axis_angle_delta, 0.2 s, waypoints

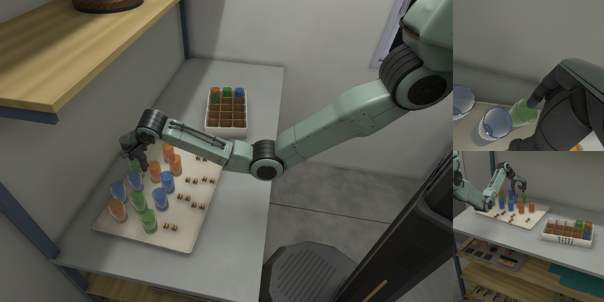R 684 406 116, 2 -1 -100, 100 3 2, 37, tips 20 18 149, 19 94 150, 8 53 89, -13 49 79. Base. Camera -2 673 817, 50 -52 -69, -72 -70 1

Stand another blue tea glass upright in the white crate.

position: -0.8 2.8 -0.2; rotation: 0.56 -0.02 0.83 0.7; thumb: 0.0 0.0 0.0; index: 0.0 0.0 0.0; middle: 0.0 0.0 0.0; ring: 0.0 0.0 -0.1
base: 0.0 0.0 0.0
